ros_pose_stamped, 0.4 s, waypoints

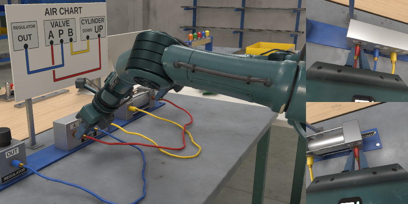R 701 -362 58, 64 1 -77, 1 -100 -1, 14. L 700 82 58, 65 0 -76, 0 -100 0, 14. Base. Camera 46 796 433, 49 -83 -29, -86 -51 0
right_pose: {position: {x: 0.7012, y: -0.3624, z: 0.0576}, orientation: {x: -0.940, y: -0.002, z: -0.341, w: 0.004}}
right_gripper: {position: 0.0141}
left_pose: {position: {x: 0.6996, y: 0.0820, z: 0.0575}, orientation: {x: 0.939, y: 0.000, z: 0.345, w: 0.001}}
left_gripper: {position: 0.0139}
base: {forward: 0.0000, left: 0.0000, turn_left: 0.000}

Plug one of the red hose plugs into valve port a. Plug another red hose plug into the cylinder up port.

right_pose: {position: {x: 0.7236, y: -0.3608, z: 0.0585}, orientation: {x: -0.935, y: -0.002, z: -0.355, w: 0.003}}
right_gripper: {position: 0.0002}
left_pose: {position: {x: 0.7226, y: 0.0849, z: 0.0595}, orientation: {x: 0.934, y: 0.004, z: 0.358, w: 0.000}}
left_gripper: {position: 0.0000}
base: {forward: -0.0006, left: 0.0000, turn_left: 0.000}
